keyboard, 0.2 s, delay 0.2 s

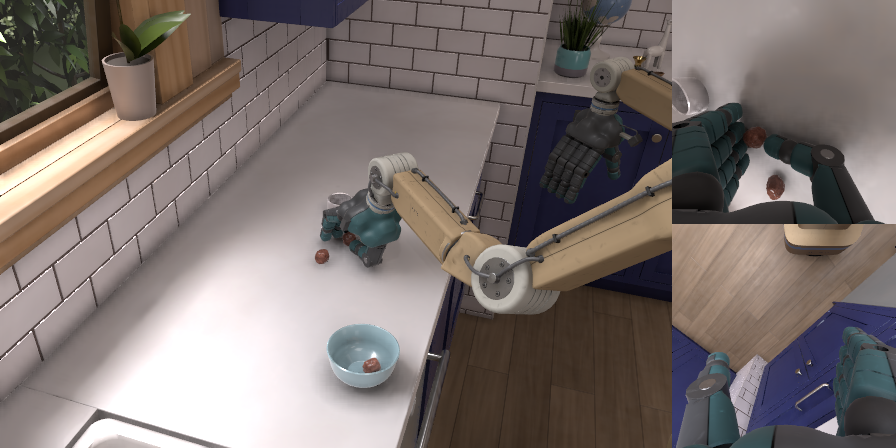R 633 740 1402, 0 100 0, -89 0 -45, 156, tips 0 -96 181, 43 93 184, 14 93 184, -14 93 184, -43 93 184. L 58 783 1128, -20 91 36, 44 41 -80, 30, tips 0 -13 164, 43 -68 184, 14 -68 184, -14 -68 184, -43 -68 184. Camera 787, 1 53 85, 100 -1 0

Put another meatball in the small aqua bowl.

L> x5
